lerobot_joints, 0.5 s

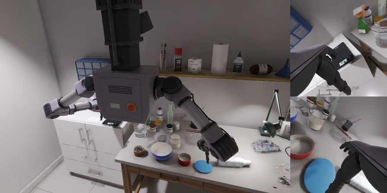R joints -50 45 115 16 -24 24, 248 -418 88, 0 0 -100, 99 16 0, 96, tips 15 -25 117, 28 120 116, 5 120 116, -18 121 113, -42 114 95. L joints -32 58 125 24 -49 40, 379 419 210, 0 0 -100, -100 0 0, 96, tips 15 12 123, 26 -105 124, 5 -106 125, -16 -106 122, -40 -102 103. Torso joints 553. Base. Camera -808 -386 948, 87 32 -38, 32 -95 -5
{"right_j1.pos": -49.9, "right_j2.pos": 45.4, "right_j3.pos": 114.7, "right_j4.pos": 15.6, "right_j5.pos": -24.1, "right_j6.pos": 23.7, "right_grip.pos": 100, "right_thumb_x.pos": 15.2, "right_thumb_y.pos": -25.2, "right_thumb_z.pos": 117.0, "right_index_x.pos": 27.5, "right_index_y.pos": 119.9, "right_index_z.pos": 115.8, "right_middle_x.pos": 5.0, "right_middle_y.pos": 120.4, "right_middle_z.pos": 116.3, "right_ring_x.pos": -17.6, "right_ring_y.pos": 120.6, "right_ring_z.pos": 112.8, "right_little_x.pos": -42.3, "right_little_y.pos": 113.6, "right_little_z.pos": 94.7, "left_j1.pos": -31.8, "left_j2.pos": 58.1, "left_j3.pos": 124.9, "left_j4.pos": 23.9, "left_j5.pos": -49.0, "left_j6.pos": 40.0, "left_grip.pos": 100, "left_thumb_x.pos": 15.0, "left_thumb_y.pos": 12.0, "left_thumb_z.pos": 123.1, "left_index_x.pos": 25.9, "left_index_y.pos": -105.4, "left_index_z.pos": 124.4, "left_middle_x.pos": 5.0, "left_middle_y.pos": -106.2, "left_middle_z.pos": 125.3, "left_ring_x.pos": -16.1, "left_ring_y.pos": -106.3, "left_ring_z.pos": 121.7, "left_little_x.pos": -39.7, "left_little_y.pos": -102.0, "left_little_z.pos": 103.2, "t1.pos": 553.2, "forward.pos": 0.0, "left.pos": 0.0, "turn_left.pos": 0.0}

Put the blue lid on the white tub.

{"right_j1.pos": -47.6, "right_j2.pos": 36.3, "right_j3.pos": 110.9, "right_j4.pos": 19.9, "right_j5.pos": -23.7, "right_j6.pos": 10.4, "right_grip.pos": 100, "right_thumb_x.pos": 15.1, "right_thumb_y.pos": -27.9, "right_thumb_z.pos": 115.8, "right_index_x.pos": 27.2, "right_index_y.pos": 120.1, "right_index_z.pos": 115.7, "right_middle_x.pos": 5.0, "right_middle_y.pos": 120.6, "right_middle_z.pos": 116.2, "right_ring_x.pos": -17.6, "right_ring_y.pos": 121.2, "right_ring_z.pos": 112.4, "right_little_x.pos": -42.8, "right_little_y.pos": 115.1, "right_little_z.pos": 93.1, "left_j1.pos": -31.8, "left_j2.pos": 58.1, "left_j3.pos": 124.9, "left_j4.pos": 24.0, "left_j5.pos": -49.0, "left_j6.pos": 40.0, "left_grip.pos": 100, "left_thumb_x.pos": 15.0, "left_thumb_y.pos": 11.9, "left_thumb_z.pos": 123.1, "left_index_x.pos": 25.9, "left_index_y.pos": -105.4, "left_index_z.pos": 124.4, "left_middle_x.pos": 5.0, "left_middle_y.pos": -106.2, "left_middle_z.pos": 125.3, "left_ring_x.pos": -16.1, "left_ring_y.pos": -106.3, "left_ring_z.pos": 121.7, "left_little_x.pos": -39.7, "left_little_y.pos": -102.0, "left_little_z.pos": 103.2, "t1.pos": 553.2, "forward.pos": 0.0, "left.pos": 0.1, "turn_left.pos": 0.0}
